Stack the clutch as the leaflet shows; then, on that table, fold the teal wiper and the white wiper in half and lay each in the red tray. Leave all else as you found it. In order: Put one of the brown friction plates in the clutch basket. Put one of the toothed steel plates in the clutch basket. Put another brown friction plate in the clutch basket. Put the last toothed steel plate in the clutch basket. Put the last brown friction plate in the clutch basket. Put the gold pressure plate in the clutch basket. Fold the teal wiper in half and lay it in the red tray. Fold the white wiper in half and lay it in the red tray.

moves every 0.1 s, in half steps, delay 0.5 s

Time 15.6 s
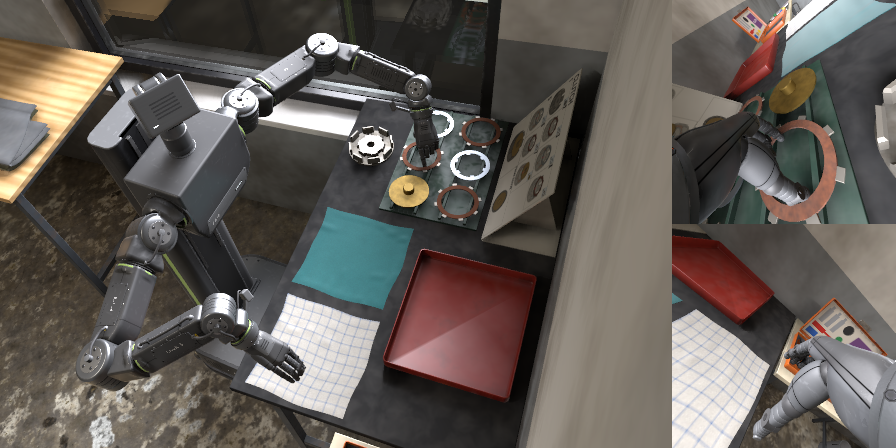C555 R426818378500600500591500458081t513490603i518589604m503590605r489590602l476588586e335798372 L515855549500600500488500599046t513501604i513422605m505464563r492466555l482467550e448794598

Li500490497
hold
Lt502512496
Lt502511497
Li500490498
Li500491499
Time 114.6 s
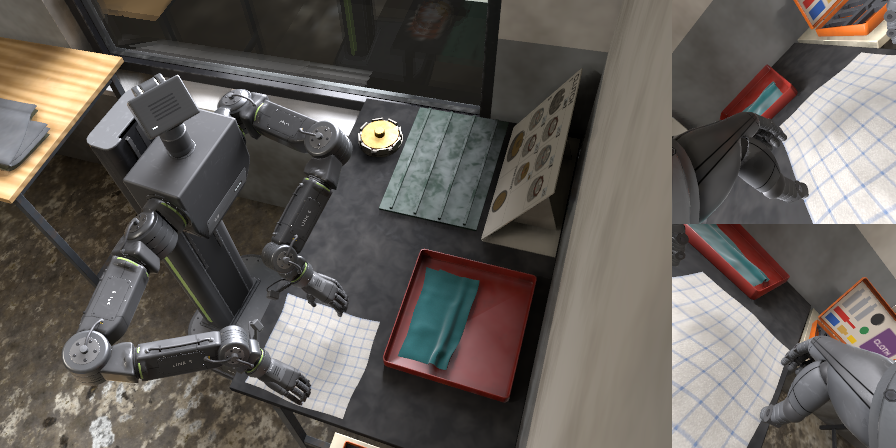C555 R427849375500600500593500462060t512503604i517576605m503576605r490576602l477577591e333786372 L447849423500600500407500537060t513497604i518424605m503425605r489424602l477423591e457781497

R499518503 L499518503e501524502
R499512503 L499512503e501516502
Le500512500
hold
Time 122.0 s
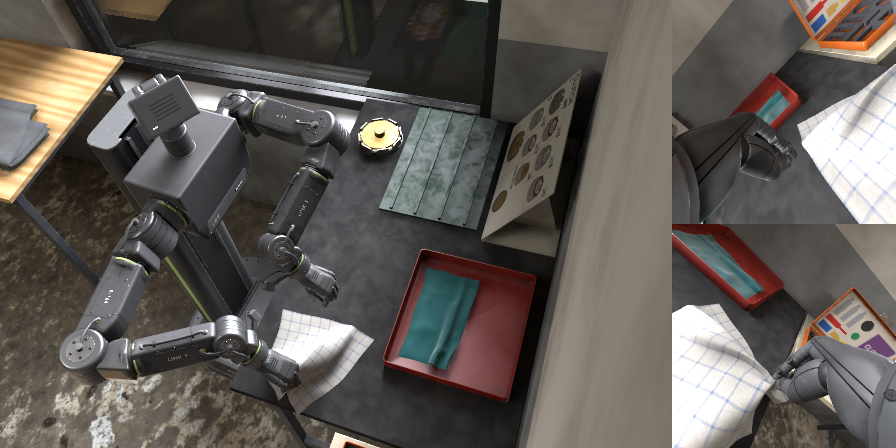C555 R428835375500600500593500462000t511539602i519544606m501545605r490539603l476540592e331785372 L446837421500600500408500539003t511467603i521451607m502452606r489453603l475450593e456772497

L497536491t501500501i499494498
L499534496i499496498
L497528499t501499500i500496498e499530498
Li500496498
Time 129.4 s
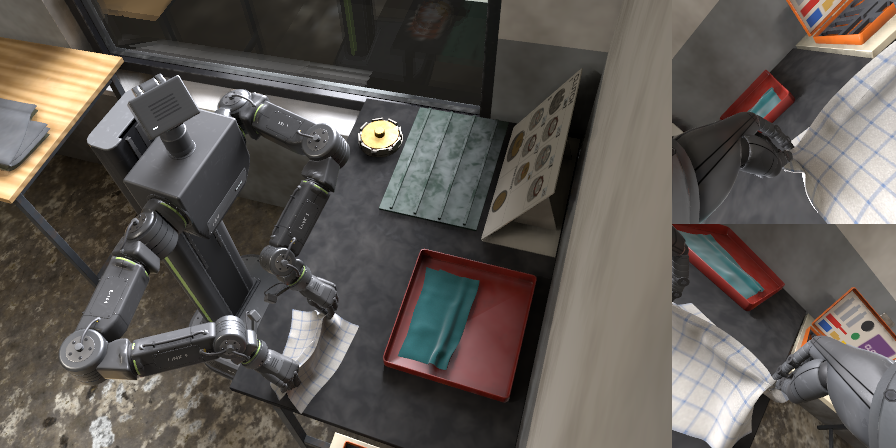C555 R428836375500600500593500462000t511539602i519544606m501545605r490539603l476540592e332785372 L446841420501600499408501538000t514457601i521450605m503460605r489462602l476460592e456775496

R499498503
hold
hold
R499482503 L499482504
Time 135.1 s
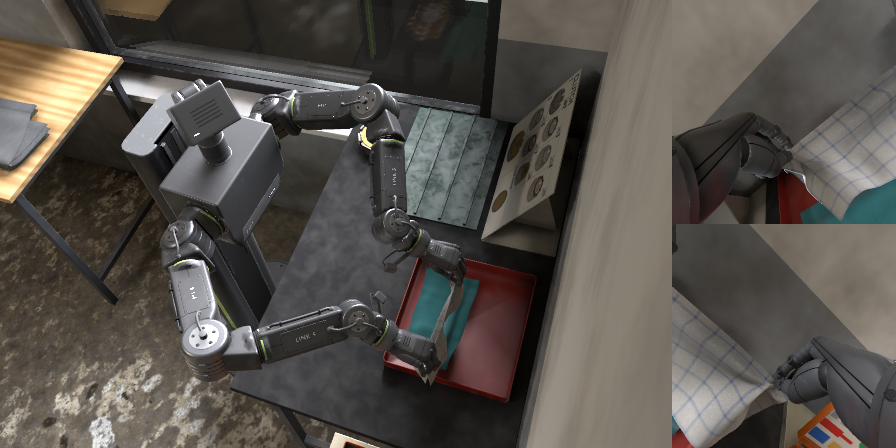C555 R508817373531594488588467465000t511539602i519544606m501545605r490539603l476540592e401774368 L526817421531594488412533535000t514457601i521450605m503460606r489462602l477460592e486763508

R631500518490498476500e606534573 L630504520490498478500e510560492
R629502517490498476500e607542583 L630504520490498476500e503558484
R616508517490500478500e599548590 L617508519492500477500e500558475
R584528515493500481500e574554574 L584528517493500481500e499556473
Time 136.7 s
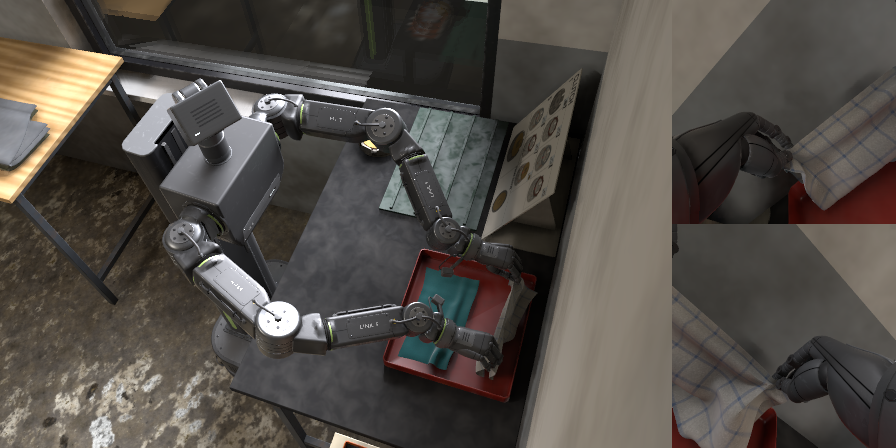C555 R539839382546587482581451469000t511540602i519544606m501545605r490539603l476540592e428793384 L557839430546587483419549531000t514457601i521450605m503460606r489462602l477460592e492785512

R468536511503500509500 L469538515503500509500
R473530507503500508500 L475530513503500508500
R477524506503500508500 L479522512504500505500
R482516504 L486514509
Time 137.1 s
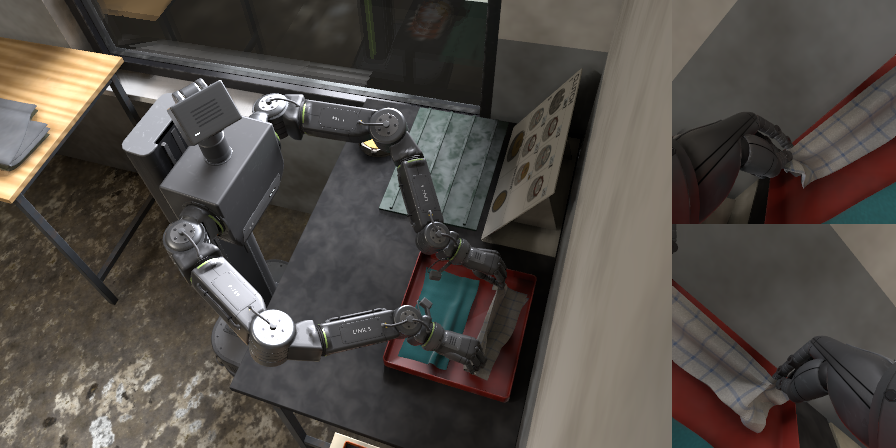C555 R532849385540591485585458468000t511540602i519544606m501545605r490539603l476540592e424796381 L550849433539591485415542532000t514457601i521450605m503460606r489462602l477460592e493790515

L492506507501500504500
L498502505501500502500
hold
hold
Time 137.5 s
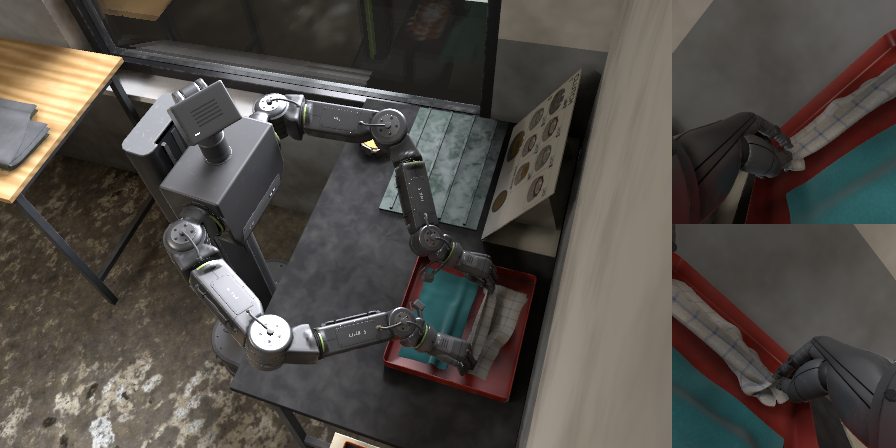C555 R528853386536592486586461467000t511540602i519544606m501545605r490539603l476540592e422798380 L546853434536592486414539533000t514457601i521450605m503460606r489462602l477460592e493792517

Lt500489494i497507497m500501498r501491500l499494501
Lt495519503i497489500m500491500l499493501
Lt494525503i497487501r500491501l495485503
Lt493526504i498486501m500494500l497484502
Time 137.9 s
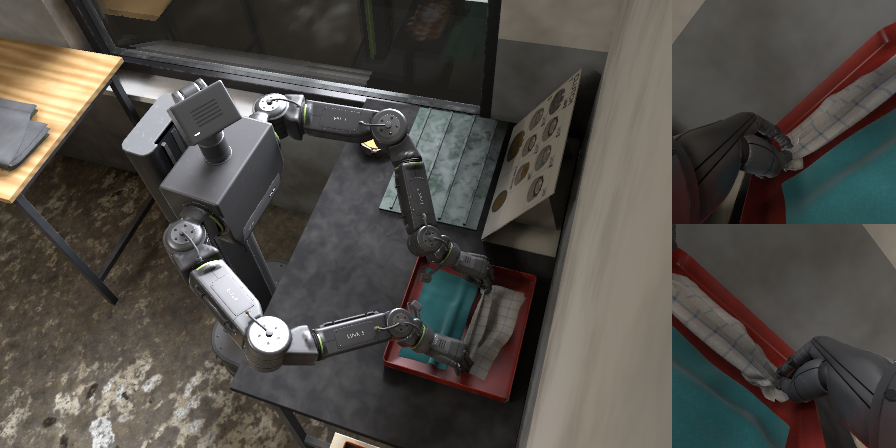C555 R527854387535593487587462467000t511540602i519544606m501545605r490539603l476540592e422798380 L545854435535593487413537533000t514457601i521450605m503460606r489462602l477460592e493792517

Li499484500l498483500
Li500486499l501486499
Ll503488498
Ll504489498
Ll503489497
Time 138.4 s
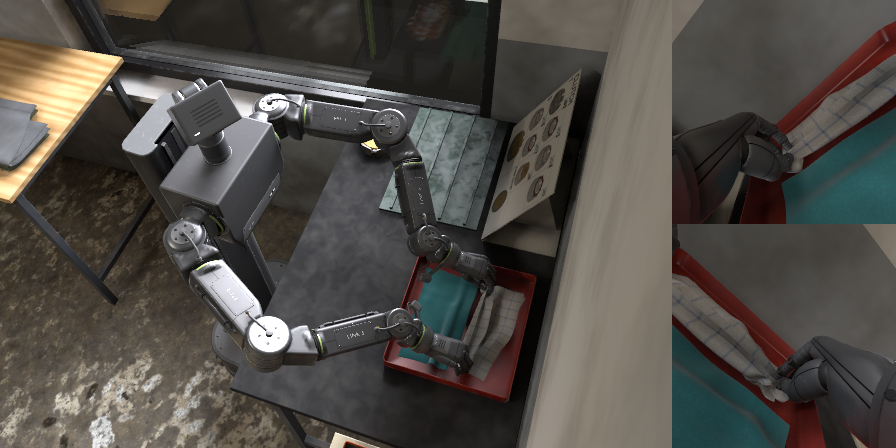C555 R527854386535593486587462467000t511540602i519544606m501545605r490539603l476540592e422798380 L545855435535593487413537533014t511473603i518440606m503453605r490453602l473449595e493792517

Ll501490497
hold
hold
R497498503t507528481i497479489m503490494r499502500l499503501 L494498502
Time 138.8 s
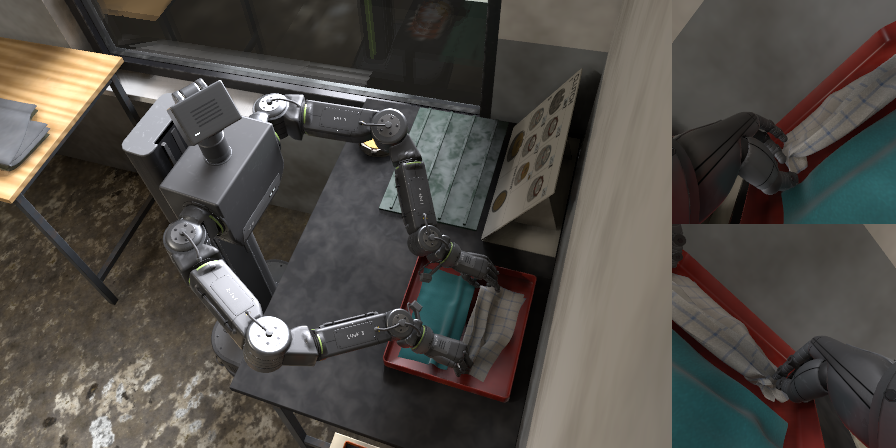C555 R527854386535593486587463467000t511540602i519544606m501545605r490539603l476540592e422798380 L545854435535593487413537533031t508482604i518424605m503452605r489452603l475433594e493792517

R493496505t504507496i499497498m502503499r498513502l497512502 L492496503e499494498
R489494506t502479502i500522501m501518500r498529502l498526501e499492496 L489492506e497490499
R483490506t502468503i500526500m503525500r500529500l501527500 L486490507
R479486507t502465502i499525498r501517498l502520499 L480486509
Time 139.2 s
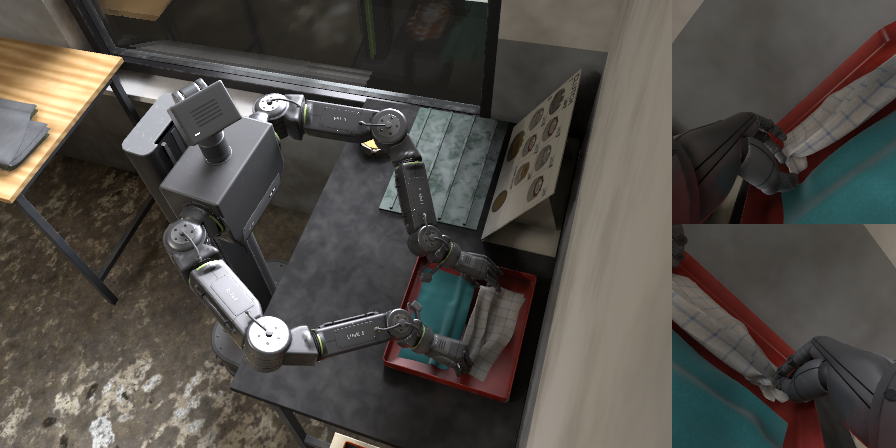C555 R527854386535593486587463467000t511540602i519544606m501545605r490539603l476540592e422798380 L545854435535593487413537533032t508483604i518424605m503452605r489452603l476423591e493792517

R478484510t500481500i499512498r502508498l501510498 L478484510
R478480510t500494500i499504499r501504499l502504498 L476482510
R476478510l502501499 L476476510
R478472510t500501500l501503499 L478470510
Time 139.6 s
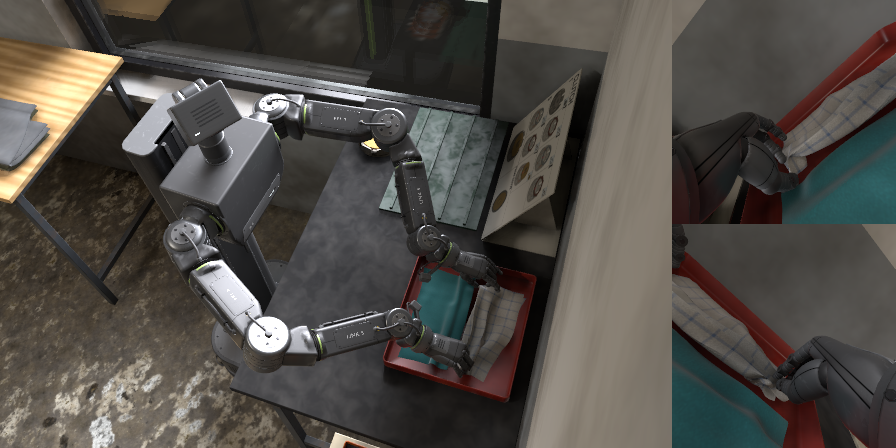C555 R526854387535593486587462467022t512525604i519560607m502560605r488563605l474562594e421797379 L544854435535593487414537533032t508483604i518424605m503452605r489452603l476422591e493791517

R480464509l501499500 L480464509
R482454508l499503499 L482454508
R484448508l500499500 L485448505
R489458504l499505498 L489458506e500474506
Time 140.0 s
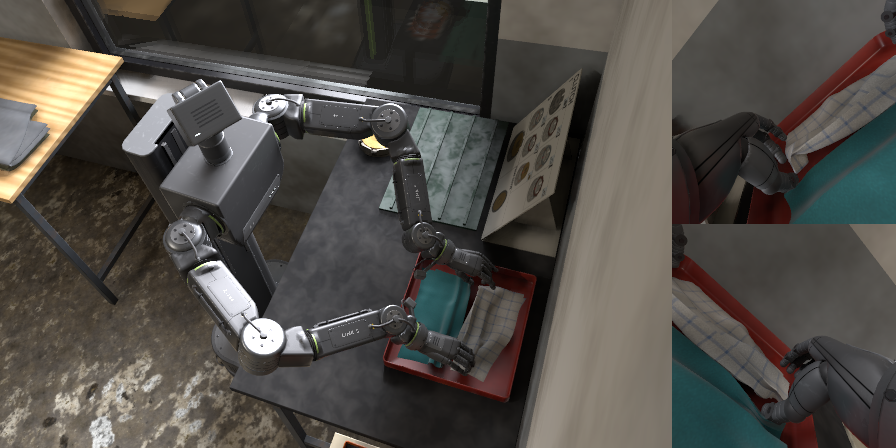C555 R523852388535593486586462467052t513507604i518572605m503571605r489571603l477570593e418796377 L541852436535593487414538533032t508483604i518424605m503452605r489452603l476422591e494789520

hold
hold
hold
Rl500499500
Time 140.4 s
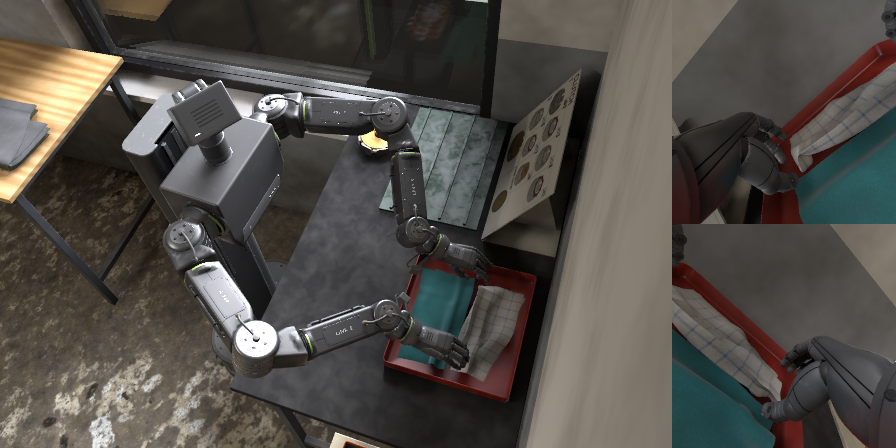C555 R520846389535593486586462467051t513508604i517572605m503571605r489572602l478569593e416793375 L538846438535593486414538533032t508483604i518424605m503452605r489452603l476422591e494785522

Rl500499500 L498498501
Rl499504499
hold
hold
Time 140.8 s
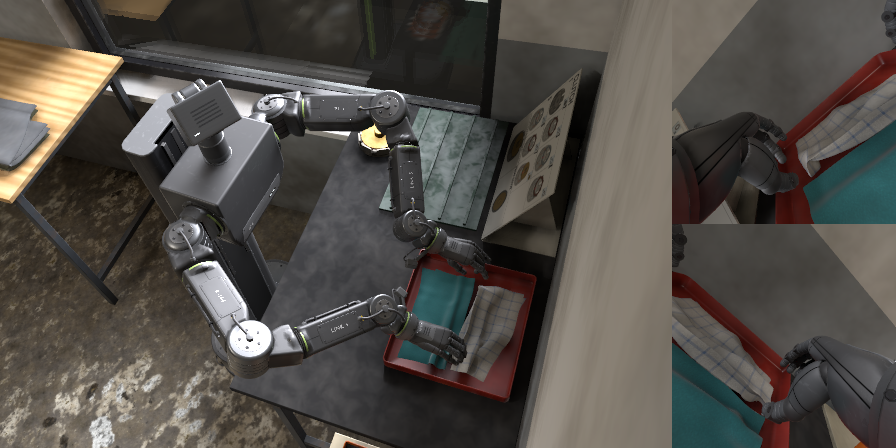C555 R519842389535593486587462467051t513508604i517572605m503571605r489572602l478570593e415791374 L537842438535593487413537533032t508483604i518424605m503452605r489452603l476422591e494783523

L498498501
Rl500500499
hold
hold
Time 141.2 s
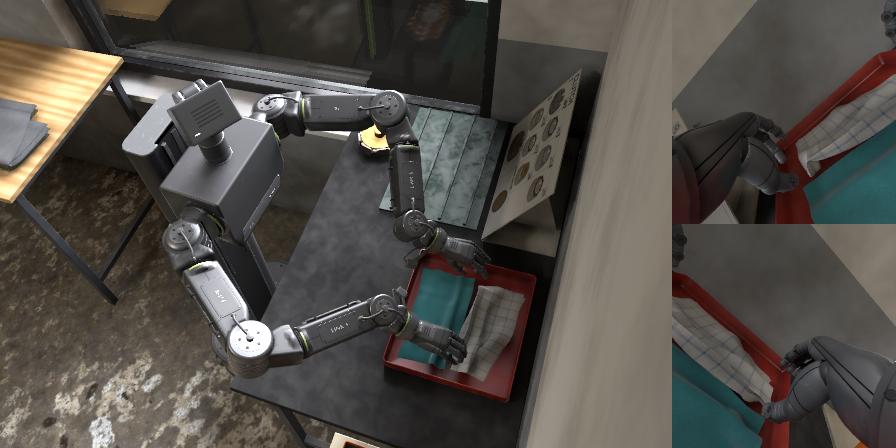C555 R519842389535593486587463467051t513508604i517572605m503571605r489572602l478569593e415791374 L537842438535593487413537533032t508483604i518424605m503452605r489452603l476422591e494783523

R501502502502500506500t500506500i500495500m500495500r500495500l499501499 L503502497502500506500t505502500i500513500m500486500r499485500l501512501
R504504501504500511500l499497498 L506504494504500511500
R508506499505500515500i500495500m500495500r500495500e524484515 L509506488505500515500m500487500r500488500
R510506499506500517500t500504500i500495500m500496500r500495500e527480516 L511506488506500517500r501495499
R510506499506500517500t501510499i500495500 L510506486506500517500l500501500
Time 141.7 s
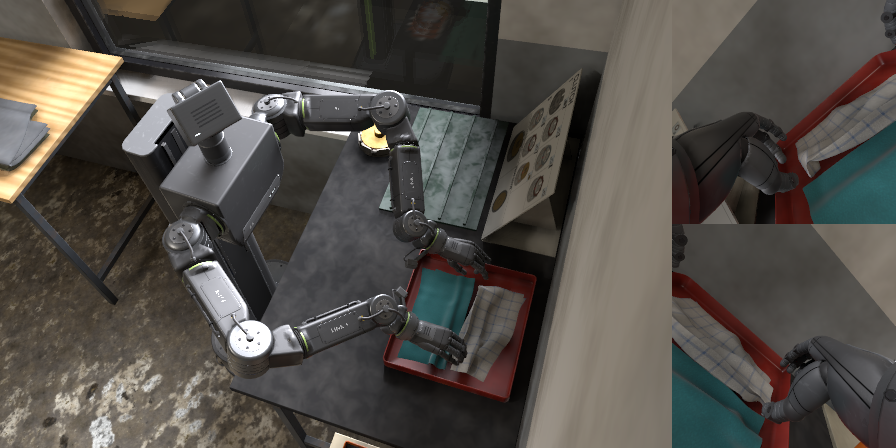C555 R519842389535593486587463467051t513508604i517572605m503571605r489572602l478568593e415791374 L537842438535593487413537533032t508483604i518424605m503452605r489452603l476422591e494783523

R508506499506500517500t500501500i500498500 L511506488506500517500
R508506499507500519500t500509498i500495499m500496499 L511506488506500517500
R509506501508500518500t499497500i501500500m500499500 L511506488506500517500
R511506500508500518500i500501500 L511506488507500519500
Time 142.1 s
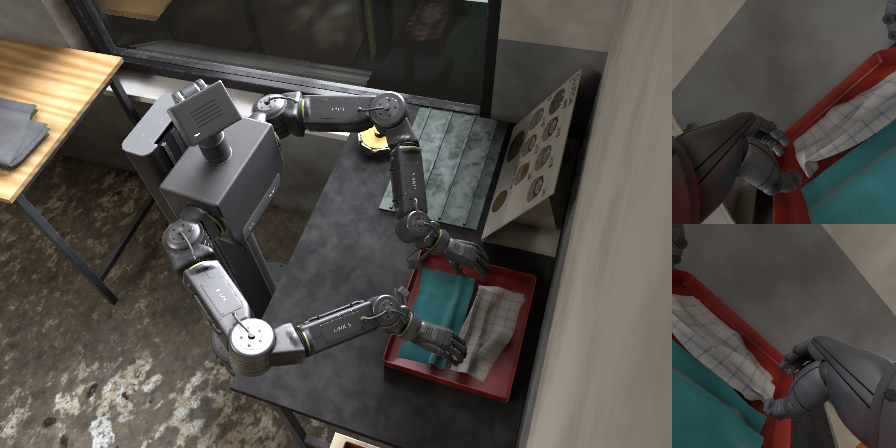C555 R520843389528595489589470466040t513514604i517566605m503565605r489566602l477565592e418789376 L538843436528595489411530534035t512484604i518436605m503438605r489437603l477434592e494783521

R511506500506500517500t500495501 L510506486507500519500
R508506499506500517500m500501500 L510508486507500519500e489508463
R508508499506500517500 L509510488506500517500
R506514500505500513500 L507514491505500513500
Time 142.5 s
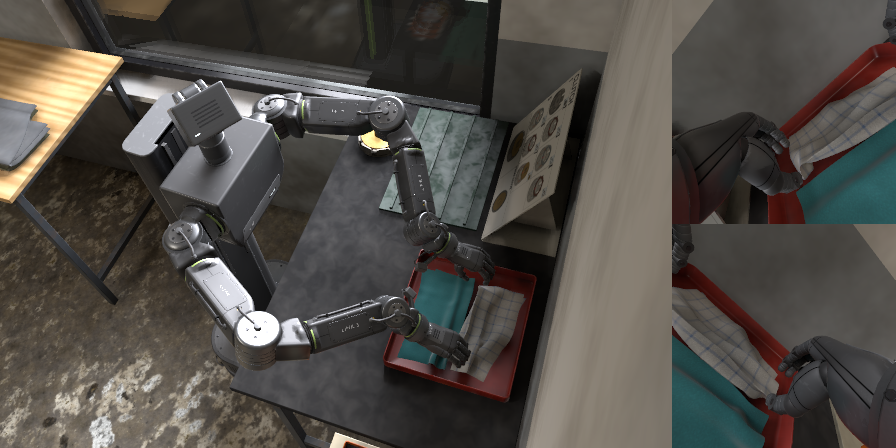C555 R521845389519598493591480465028t513521603i518561605m503562605r489563602l477565591e421787378 L540844434519598493409520535035t512484604i518436605m503437605r489436602l477435592e493783517

R505522502503500509500 L504520494
R501528502 L501528497
R499530503 L500530500
R499528503 L498530501
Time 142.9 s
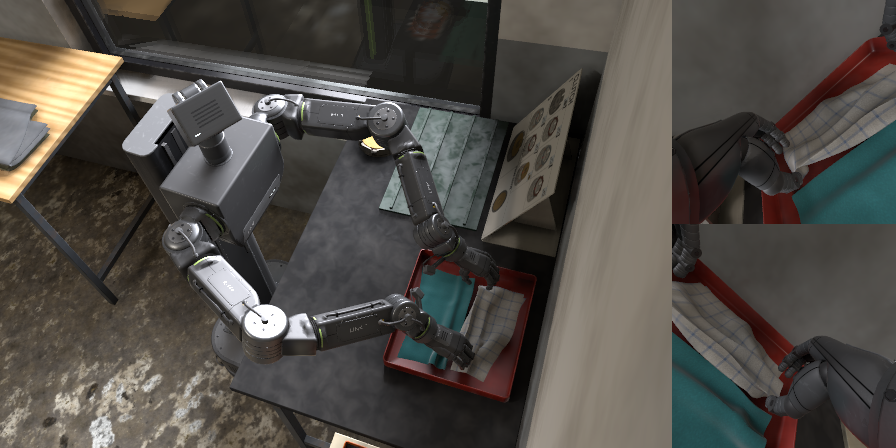C555 R523846389510599496593489464035t513516604i517563605m503563605r489563602l477565591e425786381 L542846432509599496407510536035t512484604i518436605m503437605r489436602l477435592e492784512

R499524503 L497526503
R499522503 L499522503
R496520501 L499518503500500500500
R496514501 L498512501
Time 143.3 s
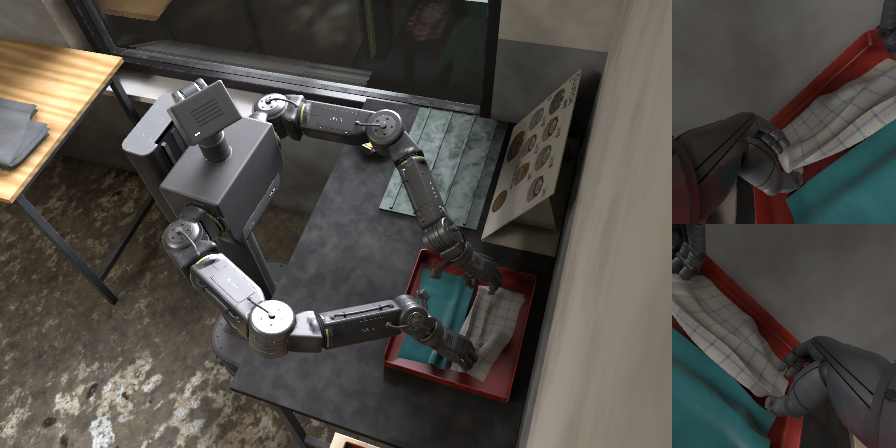C555 R523850389505600498593495464035t513516604i517563605m503563605r489563602l477565591e427788383 L542849431505600498407505536035t512484604i518436605m503437605r489436602l477435592e491787509

L496506501
hold
hold
hold
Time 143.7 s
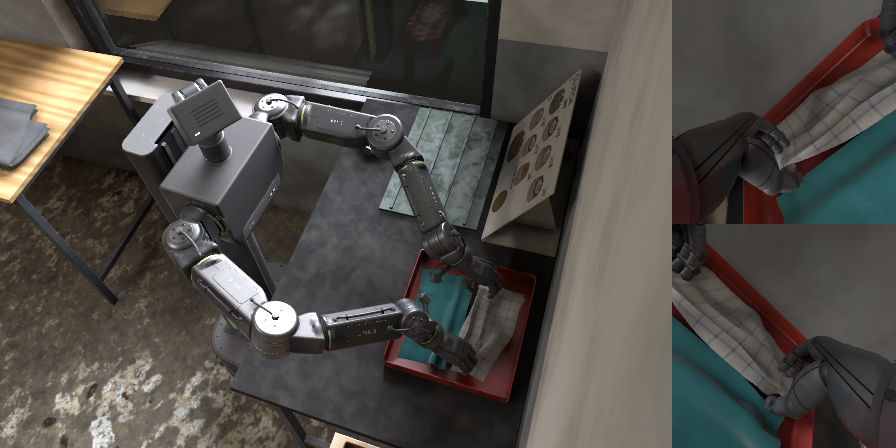C555 R523854389505600498593495464035t513516604i517563605m503563605r489563602l477565591e427791384 L542854431505600498407505536035t512484604i518436605m503437605r489436602l477435592e491790509

hold
hold
L499498503
Rt500505500i500496500m500495500r500494500l500494500 Lt500496500i500505500m501505500r500505500l500504500
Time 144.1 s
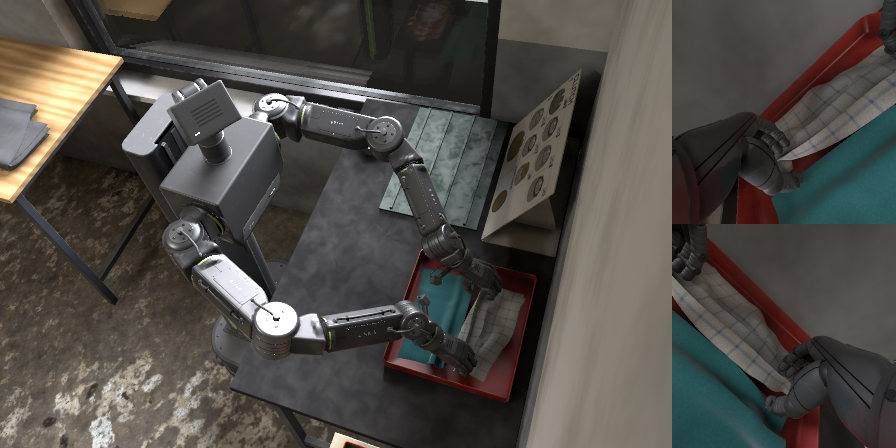C555 R523855389505600498593495464035t513516604i517563605m503563605r489563602l477565591e427791384 L542855431505600498407505536035t512484604i518436605m503437605r489436602l477435592e491790508

hold
Ri500496500m500495500r500494500l500494500 Lt500496500i500505500m500505500l500505500
Rt500504500i500496500m500495500r500494500l500495500 Lt500496500i500505500m500505500r500504500l500505500
Ri500496500m500495500r500494500l500495500 Li500505500m500505500r500504500l500505500
Rt500504500i500496500m500495500r500494500l500495500 Lt500497500i500505500m500505500r500504500l500505500
Rt500504500i500496500m500495500r500494500l500496500 Lt500497500i500505500m500505500r500504500l500505500
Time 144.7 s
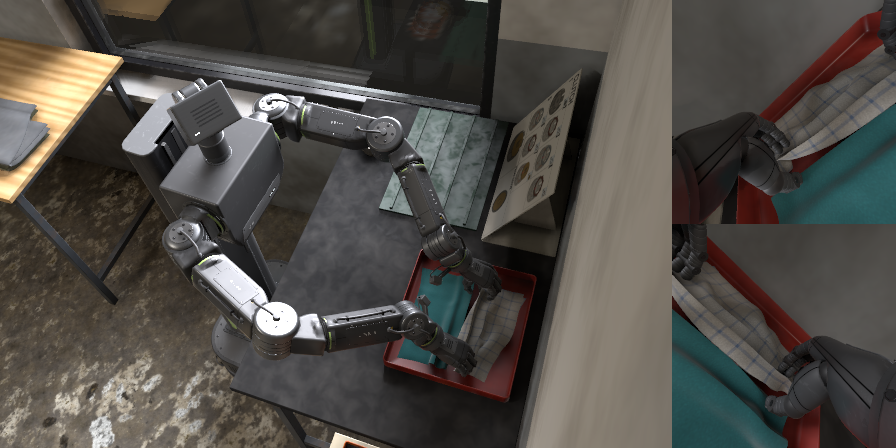C555 R523855389505600498593495464029t513519604i517561605m503560605r489559603l477561591e427791384 L542855431505600498407505536029t512482604i518440605m504440605r489440602l477438592e491790508

Rt500504500i500496500m500495500r500494500l500496500 Lt500496500i500505500m500505500r500504500l500505500
Rt500504500i500496500m500495500r500494500l500496500 Li500505500m500505500r500504500l500505500
Rt500504500i500496500m500495500r500494499l500496500 Lt500496500i500505500m500505500r500504500l500505500
Rt500505500i500496500m500495500r500494499l500496500 Lt500496500i500505500m500505500r500504500l500506500
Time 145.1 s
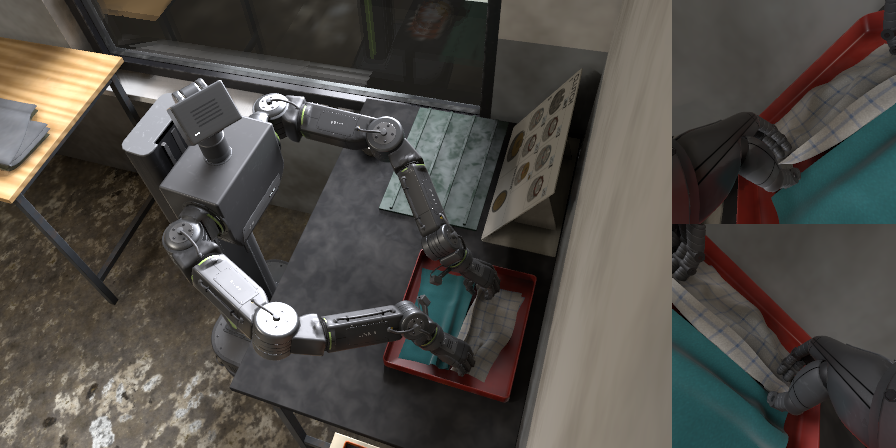C555 R523855389505600498593495464020t513522604i517556605m503554605r489552603l477555591e427791384 L542855431505600498407505536020t513478604i518446605m504446605r489444602l477443592e491790508

Rt500505500i500496500m500495500r500494500l500496500 Lt500496500i500506500m500506500r500504500l500506500
Rt500505500i500496500m500495500r500495500l500496500 Lt500496500i500506500m500506500r500505500l500506500
Rt500506500i500495500m500494500l500495500 Lt500496500i500506499m500506499r500505500l501506500
Rt500506499i500495500m500494499l500495500 Lt500495500i500506498m500505499r500505500l501505500
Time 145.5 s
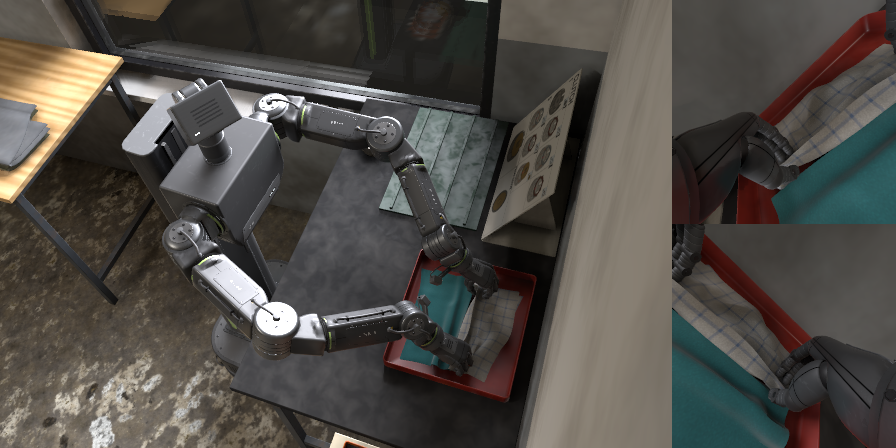C555 R523855389505600498593495464012t513526604i517552605m503549605r489546603l477551591e427791384 L542855431505600498407505536011t513475604i518451605m503451606r489449602l477449592e491790508

Rt500508500i500494500m500494499l501495500 Lt500495500r500505500
Rt499506499i500493499 Lt500494500r500505500
Rt500504498i500493498 Lt501490496i499505498m500503498r500504500
Rt500516495i500493498m501494497l500499500 Lt503473488i498514494m501508496
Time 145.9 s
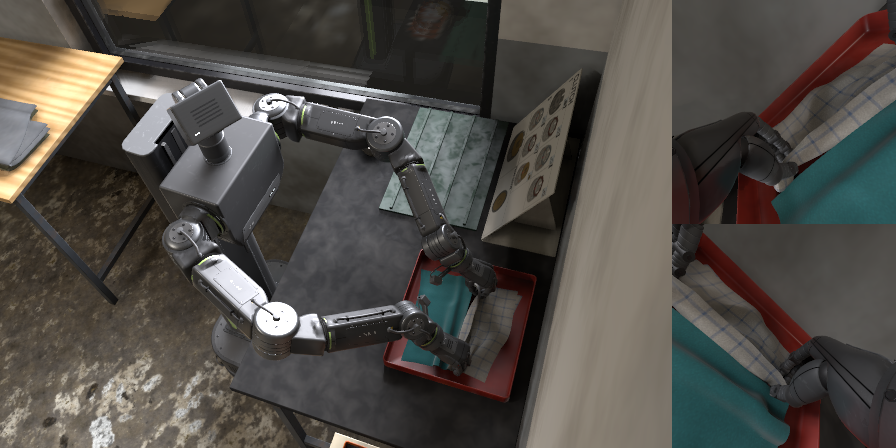C555 R523855389505600498593495464003t513530605i517547606m503544606r489539602l476545592e427791384 L542855431505600498407505536000t513470604i518457606m503459606r489455602l476457592e491790508

Rt503533486i499486494m501490494 Lt505461476i496523488m502513493
Rt506547474i498480489m502486491 Lt506459472i497525485m502513492
Rt506549469i498477487m501484490 Li497524486
hold
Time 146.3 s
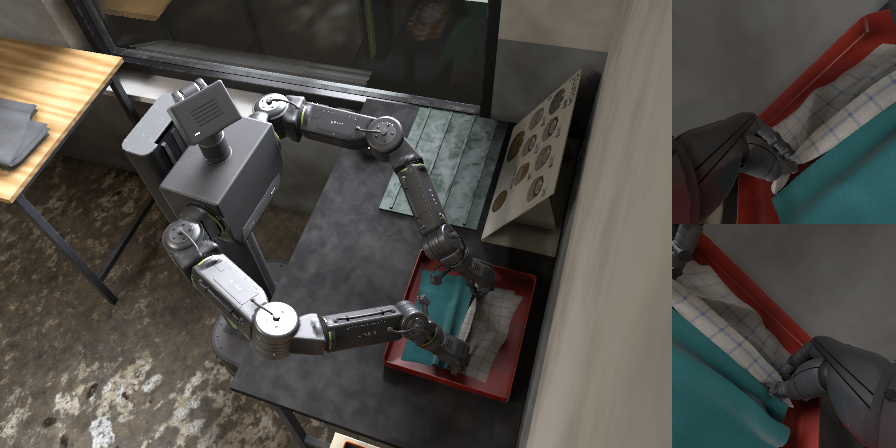C555 R523855389505600498593495464000t513530607i518544606m503542607r489538602l477541592e427791384 L542855431505600498407505536000t513470606i518458605m503460606r489460602l477460592e491790508

hold
hold
hold
Rt506543471 Lt506462474
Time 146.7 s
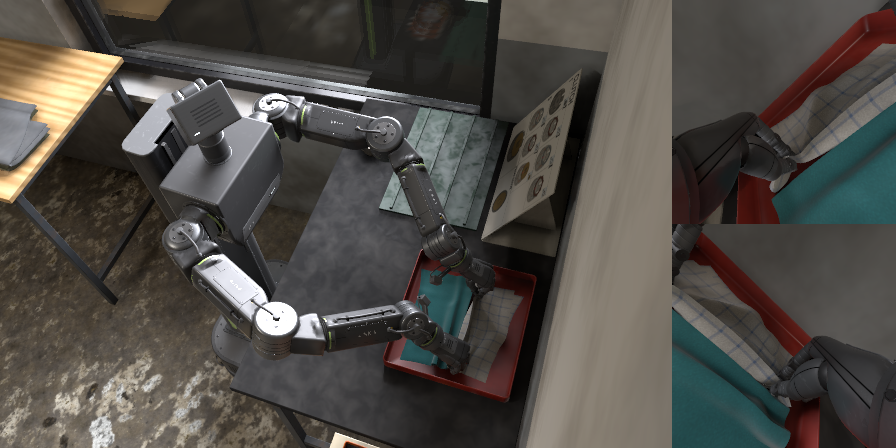C555 R523855389505600498593495464000t513534606i517543606m503541607r489538602l477540592e427791384 L542855431505600498407505536000t513467604i518458605m503461605r489462602l477460592e491790508

hold
Lt506462474
hold
hold
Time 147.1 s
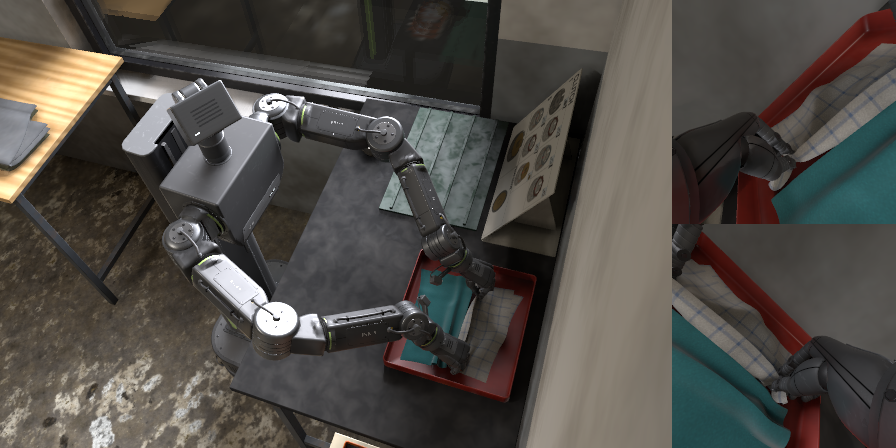C555 R523855389505600498593495464000t514536605i518545606m503539606r489538602l477540592e427791384 L542855431505600498407505536000t513466604i519458606m503461605r489462602l477460592e491790508

hold
R500490500 L499492503
R500482500 L501482502
R503472501 L501472502
R503466501e506480504 L502466499
R504464501 L504464499
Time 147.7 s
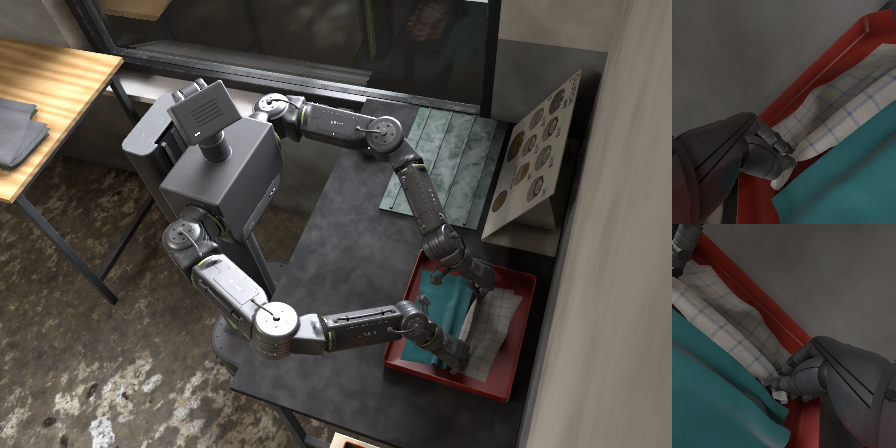C555 R523855389505600498593495464000t514536605i518545606m503539606r489538602l477540592e427791384 L542855431505600498407505536000t514464603i519457606m503462605r489462602l477460592e491790508

R506462500 L506464498
R513466495 L514466497
R517468494 L517470494
R515476495 L515476495
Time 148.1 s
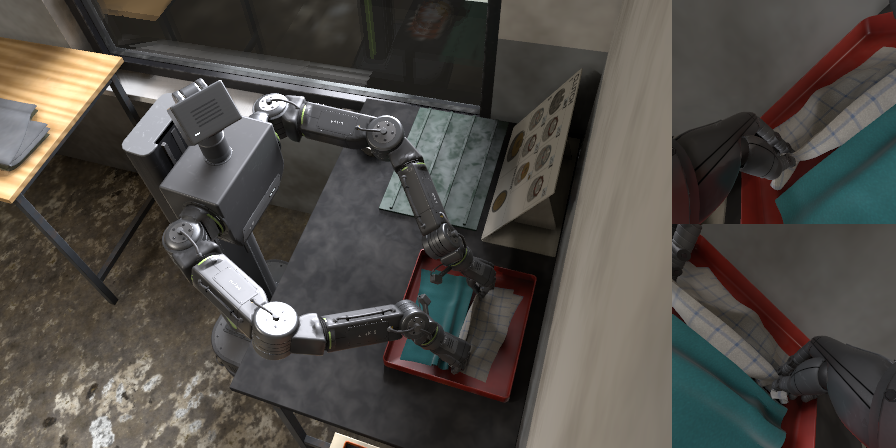C555 R524853388505600498593495464000t514536605i518545606m503539606r489538602l477540592e428790384 L543853431505600498407505536000t514464603i519456606m503462605r489462602l477460592e491789509

R508482499
L503490501
Re504504505 Le497496492
hold
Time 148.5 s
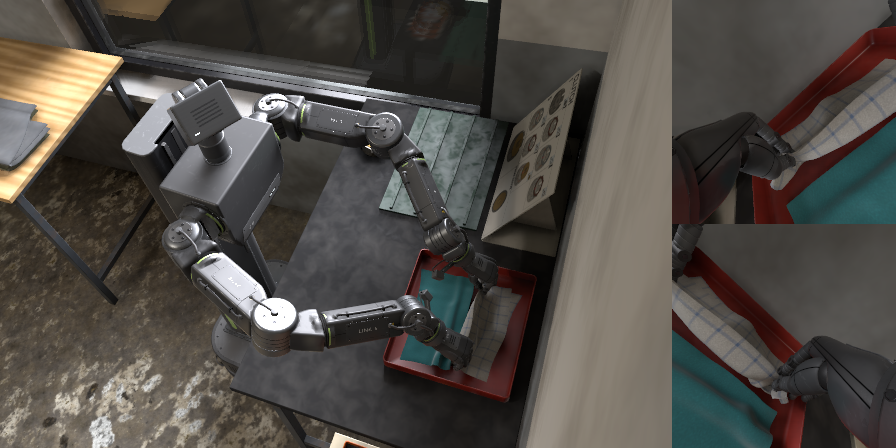C555 R525847388505600498593495464000t514536605i518545606m503539606r489538602l477540592e429787385 L544847430505600498407505536000t514464603i519456606m503462605r489462602l477460592e491787508

hold
R498500501
Lm502512493
hold
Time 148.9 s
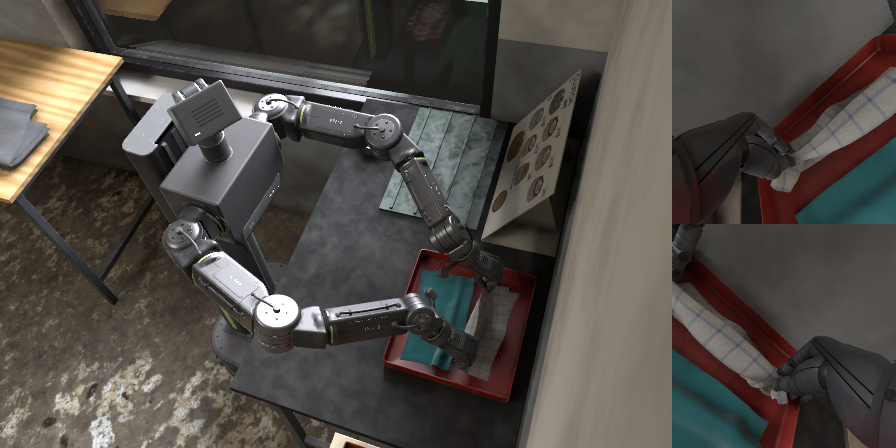C555 R527845387505600498593495464000t514536605i518545606m503539606r489538602l477540592e429786386 L546845429505600498407505536000t514464603i519456606m503462605r489462602l477460592e490786507

hold
hold
hold
hold
